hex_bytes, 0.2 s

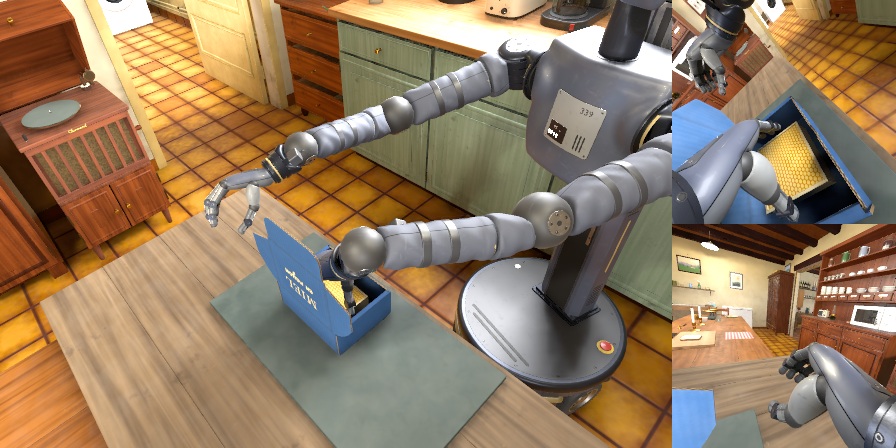R -281 609 681, -35 71 -61, -90 -43 1, 42, tips 15 18 124, 21 75 125, 4 76 125, -12 76 122, -27 78 109. L -64 702 560, -1 100 -5, 66 -3 -75, 96, tips 1 11 121, 22 -118 119, 4 -122 122, -14 -121 116, -30 -109 99. Base. Camera 766, -6 68 73, 100 9 0

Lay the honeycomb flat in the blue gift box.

8008008008008008008F680080080080080080080080080080080080080080080085580B65B8008008000008008008008097E47EE800800800800800800800800800800800800
